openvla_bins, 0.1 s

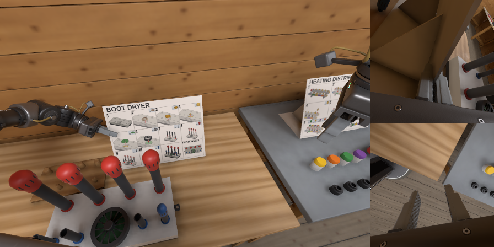R 319 16 360, 0 69 73, 66 -55 52, 40. L -306 45 698, 90 36 25, 16 27 -95, 3. Base. Camera 695, 0 -69 -73

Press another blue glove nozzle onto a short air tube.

128 128 128 128 128 128 92 128 132 124 128 127 127 0 128 128 128
